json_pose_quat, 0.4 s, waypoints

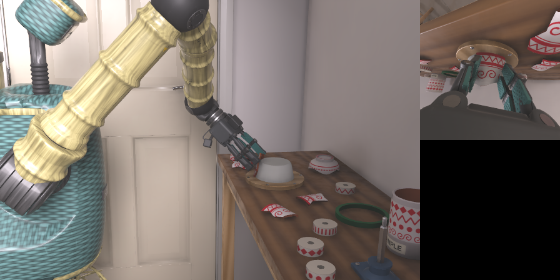R 622 88 61, 69 -23 -68, 42 90 12, 46. Camera 458 -1226 459, 3 97 -25, 100 -3 0
{"arm": {"position": [0.622, 0.088, 0.061], "rotation": [0.396, 0.225, 0.890, -0.032], "gripper": 0.046}}

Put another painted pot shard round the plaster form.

{"arm": {"rotation": [0.397, 0.225, 0.889, -0.032], "gripper": 0.060}}
